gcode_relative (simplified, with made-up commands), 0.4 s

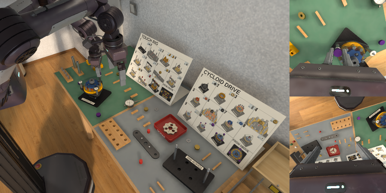R 485 -242 400, 0 0 -100, 0 100 0, 110. L 497 154 136, 0 0 -100, -43 -90 0, 25. Base. Camera 297 -854 869, 33 65 -68, 89 -45 0

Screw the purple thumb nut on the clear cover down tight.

T2 G91 G1 X-0.9 Y-0.3 Z-0.1 A-0.1 B0.0 C-51.2 S0.0
